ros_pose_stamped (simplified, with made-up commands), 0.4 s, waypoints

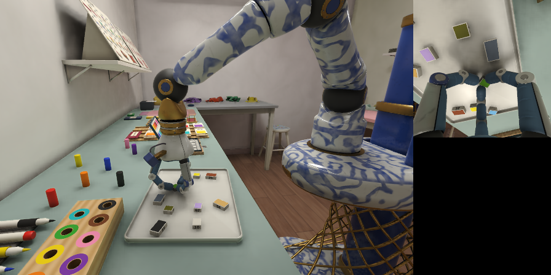R 560 148 10, 0 0 -100, 58 -81 0, 15, tips 0 -14 131, 15 6 132, -15 6 132. Base. Camera 503 592 277, -4 -96 -29, -100 4 0
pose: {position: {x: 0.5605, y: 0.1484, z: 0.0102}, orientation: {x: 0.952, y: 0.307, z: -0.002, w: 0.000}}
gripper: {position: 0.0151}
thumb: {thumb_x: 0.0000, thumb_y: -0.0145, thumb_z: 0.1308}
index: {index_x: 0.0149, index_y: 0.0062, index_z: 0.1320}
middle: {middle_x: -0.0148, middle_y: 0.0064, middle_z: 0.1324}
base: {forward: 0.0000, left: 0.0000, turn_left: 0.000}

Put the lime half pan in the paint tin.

pose: {position: {x: 0.5607, y: 0.1470, z: 0.0149}, orientation: {x: 0.952, y: 0.307, z: -0.002, w: 0.000}}
gripper: {position: 0.0000}
thumb: {thumb_x: 0.0000, thumb_y: -0.0147, thumb_z: 0.1310}
index: {index_x: 0.0097, index_y: 0.0056, index_z: 0.1296}
middle: {middle_x: -0.0088, middle_y: 0.0052, middle_z: 0.1292}
base: {forward: -0.0001, left: 0.0001, turn_left: 0.000}
